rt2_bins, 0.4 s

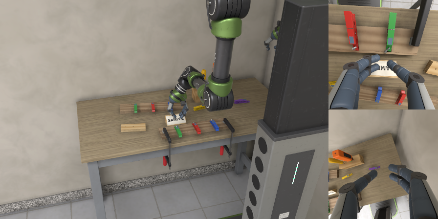R 508 -272 361, 50 -5 -87, -21 -98 -6, 25, tips 0 -22 145, 12 20 146, -12 21 146. L 431 277 82, 0 -1 -100, 5 100 -1, 15, tips 0 17 146, 12 -15 147, -12 -16 147. Base. Camera -956 724 1038, 82 -22 -53, -27 -96 -1

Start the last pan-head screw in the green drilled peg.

0 128 128 128 128 128 128 205 128 128 128 128 128 128 128 128 128 130 125 131 129 129 104 224 128 128 128 128 128 128 128 128 128 128 128 128
